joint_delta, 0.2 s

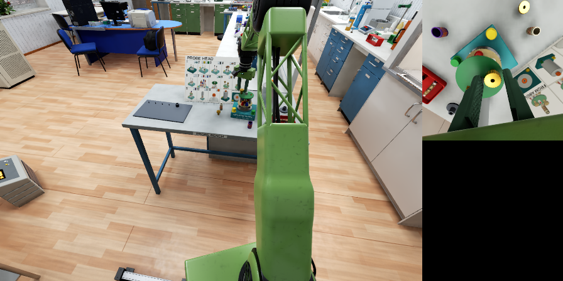R joints 14 42 82 0 56 -146, 932 -221 159, 0 0 -100, 75 67 0, 33. Torso joints 633. Base. Camera 20 176 679, 71 -16 -69, -22 -97 0

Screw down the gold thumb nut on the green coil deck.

R500500500499500366500 B500500500
